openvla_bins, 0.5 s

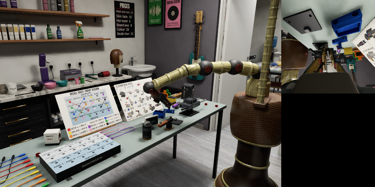R 212 90 1597, 56 46 69, -70 -19 69, 13. Base. Camera 629, -1 -96 -27

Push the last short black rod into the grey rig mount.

149 150 126 127 127 127 12 128 128 128
